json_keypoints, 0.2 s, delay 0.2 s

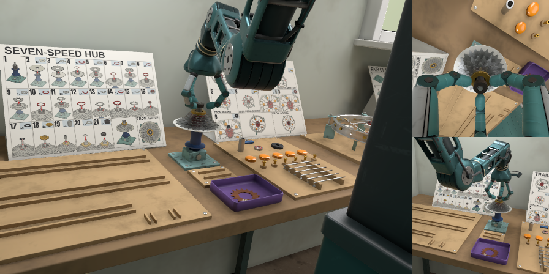R 563 -163 146, 0 0 -100, -100 7 0, 36, tips 0 -26 136, 23 13 136, -22 13 136. Base. Camera -198 317 367, 79 -53 -32, -53 -84 11
{"arm": {"points": [562.5, -162.8, 266.3, 590.4, -165.1, 146.4, 534.6, -161.0, 146.3], "thumb": [0.0, -26.4, 135.9], "index": [23.2, 13.4, 136.2], "middle": [-22.3, 12.9, 136.2]}, "base": [0.0, 0.0, 0.000]}

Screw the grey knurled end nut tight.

{"arm": {"points": [552.2, -159.7, 305.9, 596.1, -162.0, 186.0, 508.7, -158.0, 185.8], "thumb": [0.0, -40.7, 149.2], "index": [37.1, 20.9, 150.4], "middle": [-36.4, 21.5, 150.5]}}
